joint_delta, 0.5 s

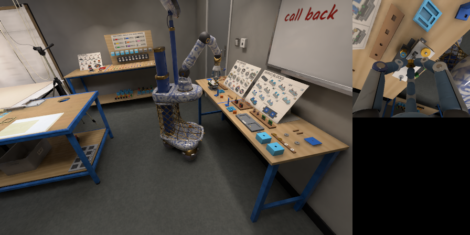R joints 6 30 55 115 -30 52 -143, 366 249 837, -4 0 -100, -88 -47 4, 16, tips 0 -17 146, 14 7 145, -13 7 145. Torso joints 430. Base. Camera 325 -1431 1392, -23 82 -53, 97 21 -9

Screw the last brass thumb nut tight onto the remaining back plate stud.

R433551565475450533361485t500504498i496497498m506495496 B500500500
